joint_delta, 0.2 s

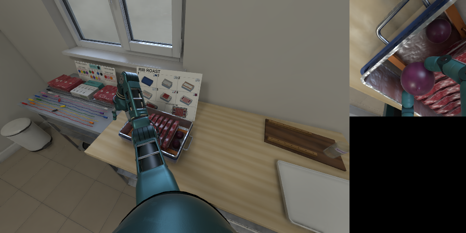R joints -21 59 63 34 -107 133, 578 243 111, -10 -10 -99, -10 -99 11, 96, tips 0 -98 143, 30 17 152, -32 18 152. Torso joints 545. Base. Head 0 47. Camera 110 1 639, 68 0 -73, 0 -100 0

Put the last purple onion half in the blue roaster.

R498496508499499498485t500500500i494496498m506497499
